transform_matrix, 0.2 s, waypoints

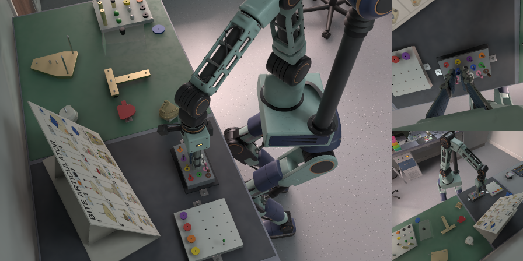R 334 297 65, 0 0 -100, 30 -95 0, 14. Base. Camera 325 976 1138, 0 -60 -80, -100 1 -1
matrix: 0.954 0.300 -0.005 0.334 0.300 -0.954 0.003 0.297 -0.004 -0.005 -1.000 0.065; gripper: 0.014
base: 0.000 0.000 0.000

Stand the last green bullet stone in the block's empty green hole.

matrix: 0.954 0.300 -0.004 0.332 0.300 -0.954 0.004 0.303 -0.003 -0.005 -1.000 0.088
